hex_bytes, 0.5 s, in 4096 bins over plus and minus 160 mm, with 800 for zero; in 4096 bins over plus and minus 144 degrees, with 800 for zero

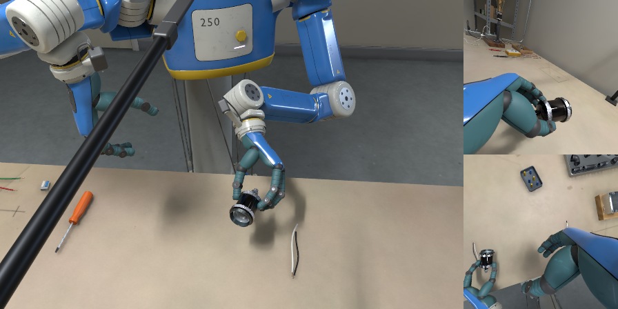R -159 445 510, 69 65 32, -56 75 -35, 66, tips 15 7 125, 21 87 125, 4 87 125. L 36 625 509, -39 52 -76, -89 -2 45, 38, tips 15 -19 124, 22 -72 125, 4 -73 125. Base. Camera 742, 0 70 71, 100 0 0

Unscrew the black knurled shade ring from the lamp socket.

97757AC0F8BA7E591B504800800800800800800800800800A007B74F66BD82C896C15800800800800800800800800800800800800
